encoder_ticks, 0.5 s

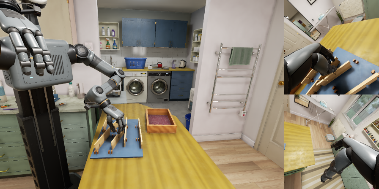R joints 60 73 -22 111 -107 96 -137, 517 -188 1317, 0 0 -100, 100 0 0, 96, tips 17 -13 122, 29 106 123, 6 107 125, -18 107 121. L joints 29 54 -70 126 3 -86 98, 474 137 958, 7 3 -100, -95 -29 -7, 14, tips 17 -32 124, 25 -62 125, 6 -62 124, -13 -40 67. Torso joints 789. Base. Camera 952 -336 1363, -54 79 -30, 82 57 2
2733,2882,1794,3311,835,3146,492,96,17,-13,122,29,106,123,6,107,125,-18,107,121,2378,2668,1247,3479,2078,1073,3166,14,17,-32,124,25,-62,125,6,-62,124,-13,-40,67,789,0,0,2048

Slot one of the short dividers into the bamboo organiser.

2733,2882,1795,3311,835,3145,492,96,17,-13,122,29,106,124,6,107,125,-18,107,121,2366,2673,1245,3496,2067,1058,3174,14,17,-31,124,24,-62,125,6,-62,125,-13,-40,67,789,0,0,2048
